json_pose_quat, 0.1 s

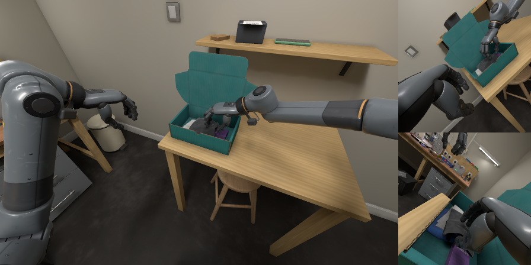R 619 -61 853, 12 27 -96, 35 89 29, 34, tips 17 21 123, 26 72 125, 6 72 124, -15 72 121. L 509 231 966, 17 -12 -98, -81 55 -21, 31, tips 17 -23 123, 26 -71 125, 6 -71 125, -15 -71 121. Base. Head 0 42. Camera 134 0 1254, 74 0 -67, 0 -100 0
{"right": {"position": [0.619, -0.061, 0.853], "rotation": [0.032, 0.187, 0.971, 0.145], "gripper": 0.034, "thumb": [0.017, 0.021, 0.123], "index": [0.026, 0.072, 0.125], "middle": [0.006, 0.072, 0.124], "ring": [-0.015, 0.072, 0.121]}, "left": {"position": [0.509, 0.231, 0.966], "rotation": [0.048, -0.465, 0.879, -0.093], "gripper": 0.031, "thumb": [0.017, -0.023, 0.123], "index": [0.026, -0.071, 0.125], "middle": [0.006, -0.071, 0.125], "ring": [-0.015, -0.071, 0.121]}, "base": [0.000, 0.000, 0.000], "head": [0.000, 0.734]}

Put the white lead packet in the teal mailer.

{"right": {"position": [0.614, -0.069, 0.861], "rotation": [0.029, 0.192, 0.973, 0.122], "index": [0.026, 0.072, 0.124]}, "left": {"thumb": [0.017, -0.023, 0.124]}, "head": [-0.002, 0.733]}
